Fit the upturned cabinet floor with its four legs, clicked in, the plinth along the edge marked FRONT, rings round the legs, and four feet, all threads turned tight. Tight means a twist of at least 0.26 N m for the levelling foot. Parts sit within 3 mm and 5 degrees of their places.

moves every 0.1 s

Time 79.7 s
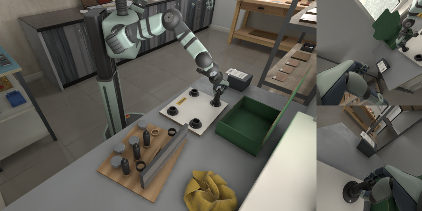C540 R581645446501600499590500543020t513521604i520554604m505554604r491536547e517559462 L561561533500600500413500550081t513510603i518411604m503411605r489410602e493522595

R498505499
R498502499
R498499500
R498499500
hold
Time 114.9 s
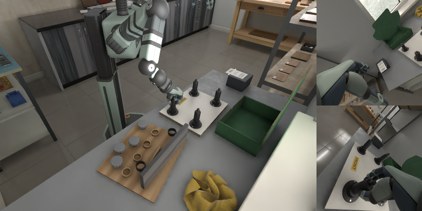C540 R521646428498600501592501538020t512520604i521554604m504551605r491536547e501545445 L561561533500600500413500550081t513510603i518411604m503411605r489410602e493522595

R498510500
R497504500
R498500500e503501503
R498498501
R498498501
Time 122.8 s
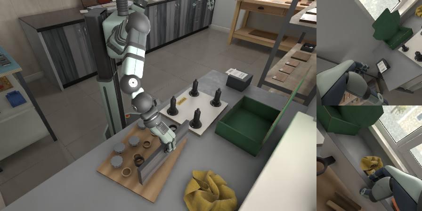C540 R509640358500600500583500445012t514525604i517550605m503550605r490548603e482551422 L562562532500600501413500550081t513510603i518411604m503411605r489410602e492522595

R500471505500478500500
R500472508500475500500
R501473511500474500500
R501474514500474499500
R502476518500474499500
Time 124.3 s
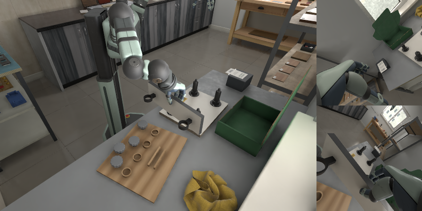C540 R517614394500600500568500573012t513525604i517550605m503550605r490548603e469544422 L562562532500600501413500550081t513510603i518411604m503411605r489410602e492522595

R507498544500474500500e511490513
R506499543500474500500e513491514
R506498542500475500500e514492513
R506498541500475499500e515492514
R506498540500474500500e517494515
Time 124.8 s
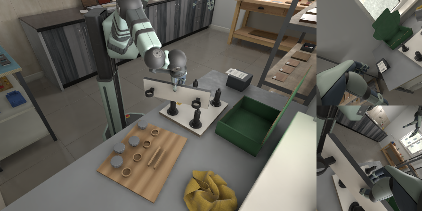C540 R521614415500600500526500596012t513525604i517550605m503550605r490548602e477538431 L562562532500600501413500550081t513510603i518411604m503411605r489410602e492522595

R506498541500474500500e517494516
R506499541500475500500e517495518
R505499541501475500500e519496520
R505498540500475500500e518496520
R506498541500474500500e517496522
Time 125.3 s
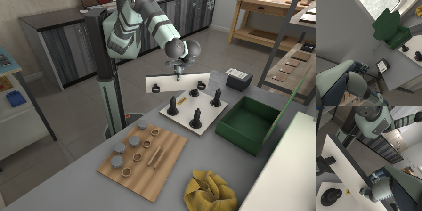C540 R525614436500600500479500598012t513525604i517550605m503550605r490548602e486534442 L562562532500600501413500550081t513510603i518411604m503411605r489410602e492522595

R506499541500474500500e518498523
R505502538501474500500e520501523
R504507532500475500500e519502523
R503512524500478499500e519505522
R501515516500480499500
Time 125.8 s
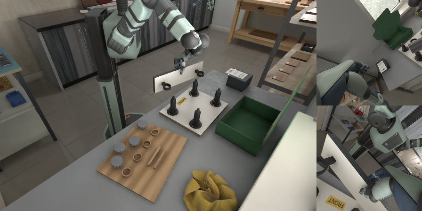C540 R528617454500600500437500578012t513525604i517550605m503550605r490548602e496534456 L562562532500600500413500550081t513510603i518411604m503411605r489410602e492522595

R500515509500484500500
R499515504500489500500
R498513501500494500500
R498510500
R498505500
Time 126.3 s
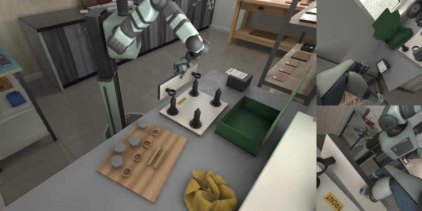C540 R529625456499600500424500565012t513525604i517550605m503550605r490548602e504539463 L562562532500600501413500550081t513510603i518411604m503411605r489410602e492522595

hold
hold
hold
hold
hold
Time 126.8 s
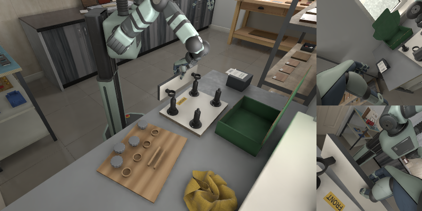C540 R529626456500600500424500565012t513525604i517550605m503550605r490548602e504539463 L562562532500600500413500550081t513510603i518411604m503411605r489410602e492522595

hold
R499499502499498499500
R499500502498495499500
R499503502497494500500
R499506502497494500500
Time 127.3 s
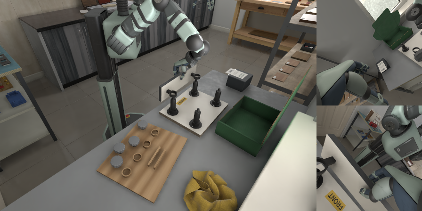C540 R529627457500600497420502560012t513525604i517550605m503550605r490548602e506540467 L562562532500600500413500550081t513510603i518411604m503411605r489410602e492522595

R499509502498496500500
R498511501
R498509501
R499505500
R499502500
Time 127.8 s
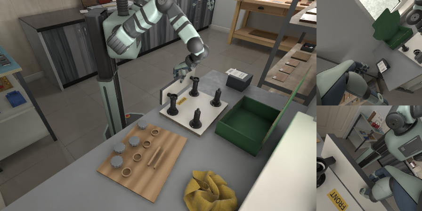C540 R529632457500600496418503558012t513525604i517550605m503550605r490548602e509543471 L562562532500600501413500550081t513510603i518411604m503411605r489410602e492522595

Rt498509498
R498498501
hold
hold
hold
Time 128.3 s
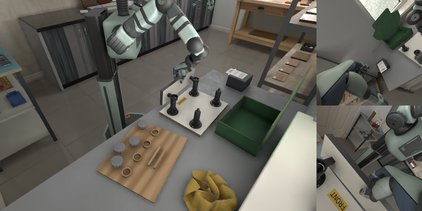C540 R529632457500600496418503558012t513525605i517550605m503550605r490548602e509543471 L562562532500600500413500550081t513510603i518411604m503411605r489410602e492522595

hold
hold
R498499501498501499500
R498500501497503498500
R498501501498502498500
R498503501
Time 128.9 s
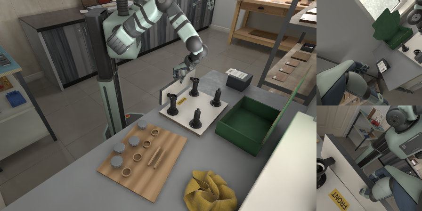C540 R529632457502600493420506560012t513525605i517550605m503550605r490548602e509542474 L562562532500600500413500550081t513510603i518411604m503411605r489410602e492522595

R499504501
R499504501
R499504501
R498504501
Rt499510497
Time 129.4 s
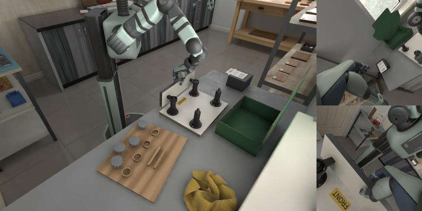C540 R529635457502600493420506560012t513525605i517550605m503550605r490548602e510544474 L562562532500600500413500550081t513510603i518411604m503411605r489410602e492522595

hold
R499499500
hold
hold
R499502501
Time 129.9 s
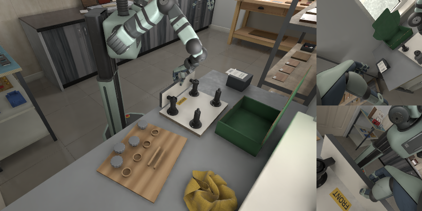C540 R529636457502600493420506560012t513525605i517550605m503550605r490548602e511544474 L562562532500600500413500550081t513510603i518411604m503411605r489410602e492522595

R498507501
R498509501
R499510501
R499509501
R499508501
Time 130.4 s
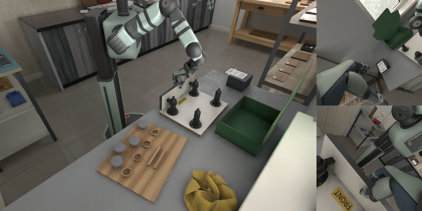C540 R529641457502600493420506560012t513525605i517550605m503550605r490548602e513548475 L562562532500600500413500550081t513510603i518411604m503411605r489410602e492522595

R498506500
R498505501
R499503501
R499502501
R499501500
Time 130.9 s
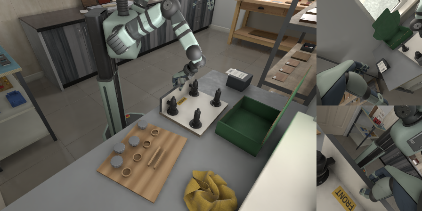C540 R529644457502600493420506560012t513525605i517550605m503550605r490548602e514550475 L562562532500600500413500550081t513510603i518411604m503411605r489410602e492522595

R498501501
hold
R499500500
hold
hold
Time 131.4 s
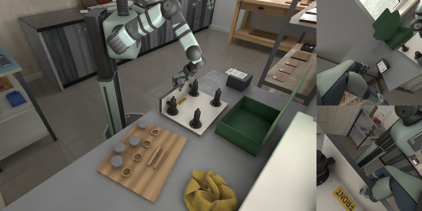C540 R529645457502600493420506560012t513525605i517549605m503550604r490548602e515550475 L562562532500600500413500550081t513510603i518411604m503411605r489410602e492522595

R499500501t500508498i500496499m500499500r500499499
Rt500503499i500499499m500499500r500499500
R499499501t500499500i500501500m500501500r500501500
R499498501
R499496500i500501500m500502500r500501500
R498492500t500499500i500501500r500502500
R498484500t500497500i500503500m500503500r500503500
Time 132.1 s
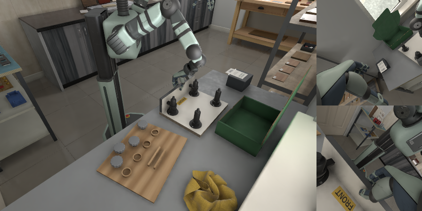C540 R529643457502600493420506560016t513523605i518551605m503552605r489550602e514549475 L562562532500600500413500550081t513510603i518411604m503411605r489410602e492522595

R499477501t500493500i500508500m500507500r500508500
R499474501t500491499i500511500m500511500r500509500
R499476500t500490500i500512500m500512501r500513500
R499482500i500509500m500510501r500511500
R499489500t500497500r500508500
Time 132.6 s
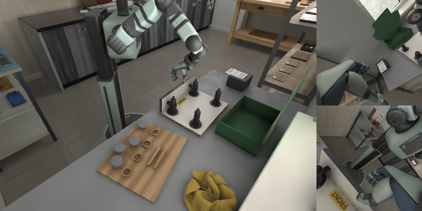C540 R529631457502600493420506560042t513511605i518566605m503566606r489565602e509542474 L561562532500600500413500550081t513510603i518411604m503411605r489410602e492522595

R499495501m500503500
Ri500501500
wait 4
R499500500
hold
hold
hold
Rt500499500i500502500
Rt500495501i501507501m500503500r500495498
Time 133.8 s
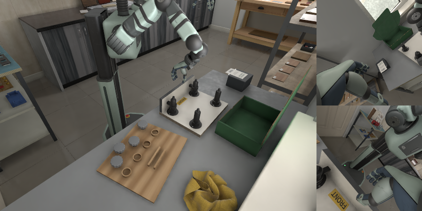C540 R529631457502600493420506560044t513511604i518568605m503568605r489568602e508541473 L562562532500600500413500550081t513510603i518411604m503411605r489410602e492522595

Rt500487501i501511501m501511501r501480490
Rt500482499i502517499m502517500r501470474
Rt500484498i502515498m502518499r502473462
Rr501486465
Rt500495499
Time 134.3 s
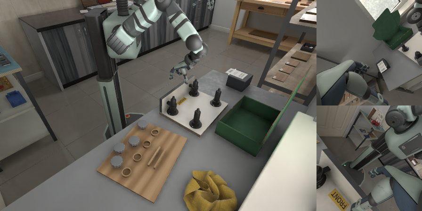C540 R529631457502600493420506560080t513491604i520588605m505588605r491534564e508541473 L562562532500600500413500550081t513510603i518411604m503411605r489410602e492522595

Rm500502500
Rr500500497
Rt500501500i500497501m500499500
R498498500500503500500t500504501i500493501m500495500
R498496500501507499500t500507501i500493501m500491500
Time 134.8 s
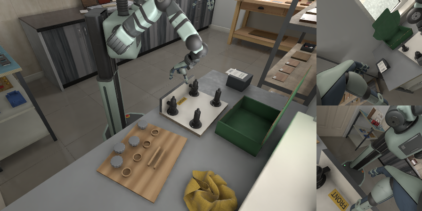C540 R529630457502600493421506561080t513491604i520586605m505588605r491533555e508541473 L562562532500600500413500550081t513510603i518411604m503411605r489410602e492522595

R497493497501511499500t500508501i500494500m500490500
R496492494501515499500t500507500i500496500m500495500
R495492490501517499500t500505500i500496500m500496500
R493493486500518499500i500498500
R491494482500519499500i499500500m500499500
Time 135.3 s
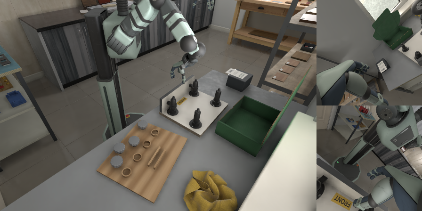C540 R527627453502600494437506578065t513500604i520578605m505579605r491533555e503537464 L562562532500600500413500550081t513510603i518411604m503411605r489410602e492522595

R489495478501519499500i500499500m500499500
R488497475501519499500
R487498473501519499500i500499500
R487499475501519500500
R487499478500519500500
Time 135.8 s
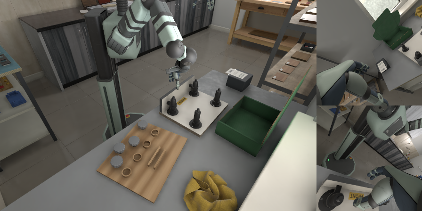C540 R521626439502600496472505596064t513501604i520577605m505577605r491533555e495535451 L562562532500600500413500550081t513510603i518411604m503411605r489410602e492522595

R487499481500519499500
R487499482500518499500
R486499482500518499500
R486499482501519499500
R485499482501519499500
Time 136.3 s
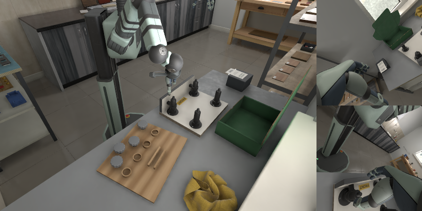C540 R514626428502600496507504600064t513501604i520577605m505577605r491533555e486534443 L562562532500600500413500550081t513510603i518411604m503411605r489410602e492522595

R484499482500519500500
R483499483500519500500
R482499484500519500500
R481499485500518499500
R481499485501518499500e489500493
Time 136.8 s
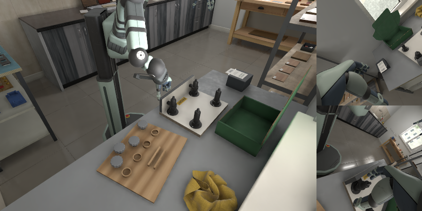C540 R505626419501600497541503591063t513501604i520577605m505577605r491533555e476532438 L562562532500600500413500550081t513510603i518411604m503411605r489410602e492522595

R480499485501519500500e497503494
R479499485500519500500e499503495
R480499486500519500500e493500495
R481500488500519500500e491500495
R481502489501519499500e497503495
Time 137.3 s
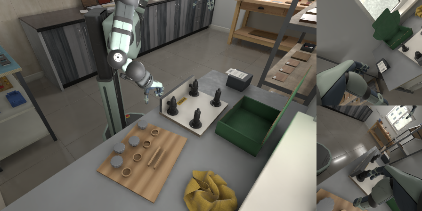C540 R495626411501600498571501571063t513501604i520577605m505577605r491533555e473532435 L562562532500600501413500550081t513510603i518411604m503411605r489410602e492522595

R483504490501518499500
R486505491500518500500
R487507492500519500500
R487509493500519500500
R488511494500519500500e499505494
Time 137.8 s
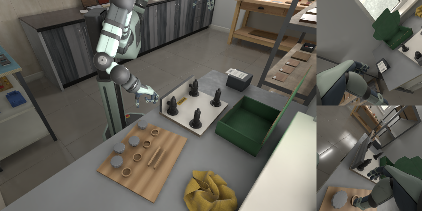C540 R487630406501600498591500542063t513501604i520577605m505577605r491533555e470534432 L562562532500600501413500550081t513510603i518411604m503411605r489410602e492522595

R489513495501519500500e507509492
R491515495501519500500e506510492
R493516496500519500500e502508492
R493518497500519500500
R494518498500518500500
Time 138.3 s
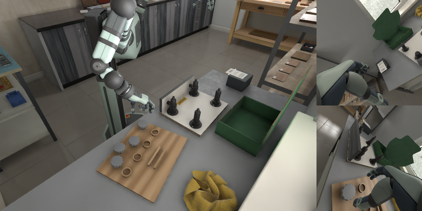C540 R483638403500600500600500508063t513501604i520577605m505577605r491533555e471538428 L562562532500600501413500550081t513510603i518411604m503411605r489410602e492522595

R496518500500516500500
R498516500500513500500
R498514500500511500500
R499511501500508500500
R499509502
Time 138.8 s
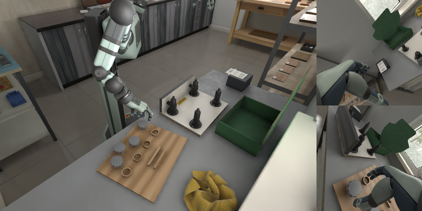C540 R482647402500600500599500484063t513501604i520577605m505577605r491533555e470542424 L562562532500600501413500550081t513510603i518411604m503411605r489410602e493522595

R499506501500501500500
hold
hold
hold
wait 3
R500498502
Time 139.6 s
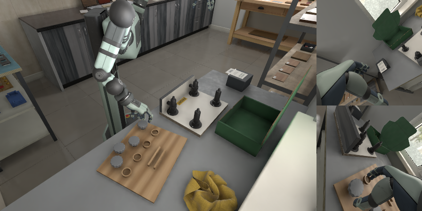C540 R482649402500600500599500484063t513501604i520577605m505577605r491533555e470543423 L562562532500600500413500550081t513510603i518411604m503411605r489410602e492522595

hold
hold
hold
R499505502t500503500i500498500m500497500
R500512503t500506500i500495500m500495500
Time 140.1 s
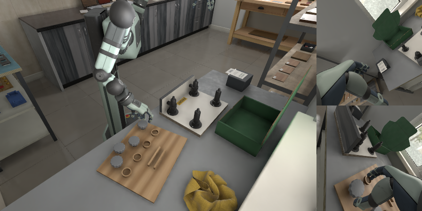C540 R482650403500600500599500484061t513502604i520576605m505576605r491533555e470543423 L562562532500600500413500550081t513510603i518411604m503411605r489410602e492522595

R501516504m500495500
R501517504t500505500i500495500m500495500
R500514503t500505500i500495500m500495500
R499510501t500505500i500495500m500495500
Rt500505500i500495500m500495500
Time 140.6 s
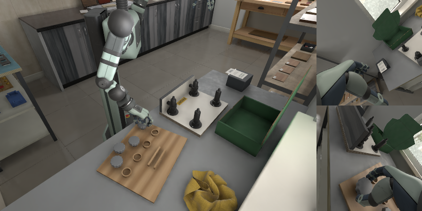C540 R483658403500600500599500484046t513510604i520568605m505568605r491533555e469549418 L562562532500600501413500550081t513510603i518411604m503411605r489410602e492522595

R499500501t500505500i500495500m500495500
Rt500502500i500499500m500499500
Rt500509499i500497499m500497499r500501499
Rt501516498i500494499m500494498r500500497
R499498501t501518497i499492499m500492498
Rt501518497i499491499m500490498r500500498
Rr500500498
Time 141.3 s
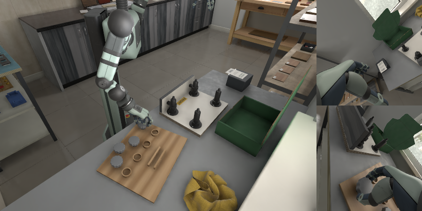C540 R483658404500600500599500484042t513512604i520566605m505567605r491534552e469549418 L562562532500600501413500550081t513510603i518411604m503411605r489410602e492522595

R499498501i499491499r500500498
R499491501500499500500r500500498
R500481501500497500500
R502470502500492500500r500501498
R505460504500487500500
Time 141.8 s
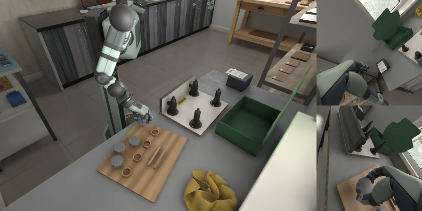C540 R483650404500600500599500489041t513512604i520566605m505567605r491534550e471544423 L562562532500600501413500550081t513510603i518411604m503411605r489410602e492522595

R512453507500483500500
R520451510500480500500r500501498
R530454514500478500500
R538460519500477500500
R546470522500478500500
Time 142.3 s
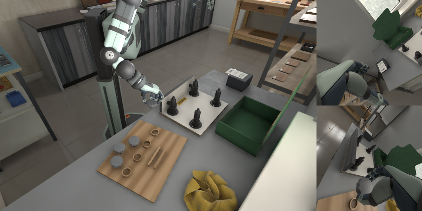C540 R496626409499600500596501526041t513512604i520566605m505567605r491535547e477531440 L562562532500600501413500550081t513510603i518411604m503411605r489410602e492522595

R553478524500479499500
R558486527501480499500
R558493527501482500500
R558497527500482500500
R558498527500482499500
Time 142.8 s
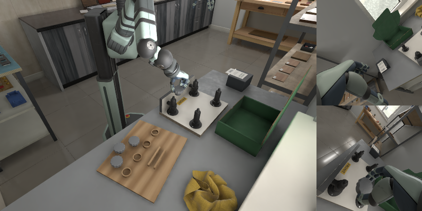C540 R527620422499600500581501559041t513512604i520566605m505567605r491535547e488531448 L562562532500600501413500550081t513510603i518411604m503411605r489410602e492522595

R559499528500484499500
R559500528500486499500
R559500528500487499500
R557501527501487499500
R554502525501487499500
